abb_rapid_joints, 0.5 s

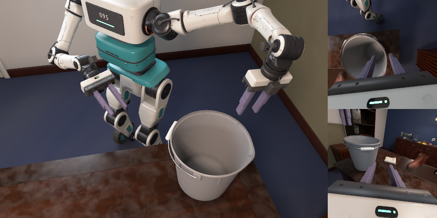R joints 40 6 -65 110 -147 43 10, 385 249 256, 27 92 -28, 96 -29 0, 48. L joints 41 120 -44 72 -61 102 13, 197 672 352, 3 -15 -99, -76 64 -12, 51. Torso joints 378. Camera 843 769 993, -56 -38 -74, -56 83 1
T_ROB_R: MoveAbsJ [39.9,6.4,-65.1,109.9,-146.6,43.2,9.6], vmax, fine, tool0;
T_ROB_R: g_MoveTo 47.7;
T_ROB_L: MoveAbsJ [41.2,120.0,-44.2,71.5,-61.0,101.9,13.3], vmax, fine, tool0;
T_ROB_L: g_MoveTo 51.3;
Set_torso [378.0];

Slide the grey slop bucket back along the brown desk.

T_ROB_R: MoveAbsJ [39.9,6.4,-65.0,110.0,-146.6,43.2,9.6], vmax, fine, tool0;
T_ROB_L: MoveAbsJ [41.5,126.0,-45.5,78.6,-56.1,100.7,15.8], vmax, fine, tool0;
